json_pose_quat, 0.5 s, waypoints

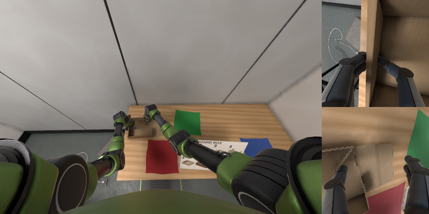R 564 53 73, 13 -37 -92, 4 -92 38, 126, tips 0 -75 146, 12 73 147, -12 74 147. L 505 292 21, -2 22 -98, 7 -97 -22, 4, tips 0 11 143, 12 -9 145, -12 -9 145. Base. Camera 103 0 979, 56 0 -83, -1 -100 0
{"right": {"position": [0.564, 0.053, 0.073], "rotation": [0.192, 0.979, 0.031, 0.060], "gripper": 0.126, "thumb": [0.000, -0.075, 0.146], "index": [0.012, 0.073, 0.147], "middle": [-0.012, 0.074, 0.147]}, "left": {"position": [0.505, 0.292, 0.021], "rotation": [0.109, -0.993, -0.035, 0.004], "gripper": 0.004, "thumb": [0.000, 0.011, 0.143], "index": [0.012, -0.009, 0.145], "middle": [-0.012, -0.009, 0.145]}, "base": [0.000, 0.000, 0.000]}

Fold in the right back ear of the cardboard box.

{"right": {"position": [0.578, 0.070, 0.073], "rotation": [0.190, 0.979, 0.032, 0.060], "thumb": [0.000, -0.076, 0.145], "middle": [-0.012, 0.073, 0.147]}, "left": {"position": [0.504, 0.292, 0.015], "rotation": [0.111, -0.993, -0.034, 0.006], "gripper": 0.001, "thumb": [0.000, 0.001, 0.140], "index": [0.012, 0.010, 0.135], "middle": [-0.012, 0.009, 0.136]}, "base": [0.001, 0.000, 0.000]}
